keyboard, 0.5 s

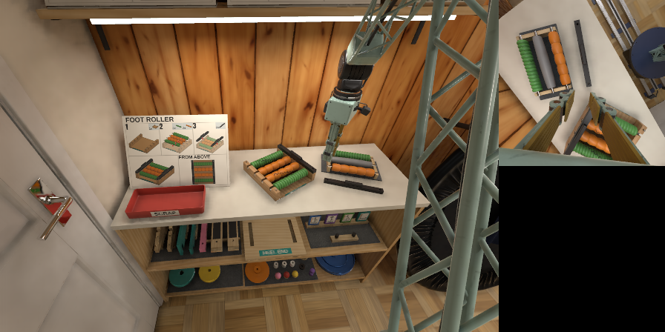R 332 528 713, 1 100 0, -58 0 -81, 40. Base. Head -5 40. Camera 665, 0 64 77, 100 0 0

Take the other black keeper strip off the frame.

> a90 f16 w53 e16
